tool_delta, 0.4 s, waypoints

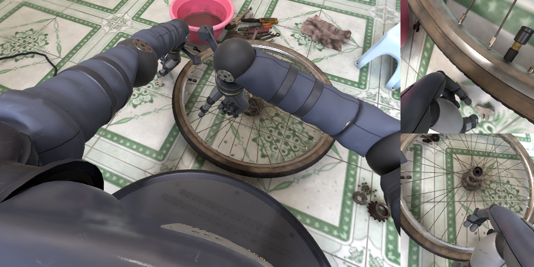R 35 495 334, -48 87 -12, 73 47 50, 62, tips 15 8 124, 23 85 125, 6 85 125, -10 41 66, -21 39 59. L -151 669 625, -65 71 -28, -33 -59 -74, 9, tips 15 -30 124, 15 -64 126, 6 -44 74, -10 -40 66, -21 -39 59. Camera 702, 0 88 47, 100 0 0

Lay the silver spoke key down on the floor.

R500500500t499499500i500500500m500500500r500500499l500500499 L478530471500500500499t499501500i500500500m500500500r500500500l500500500
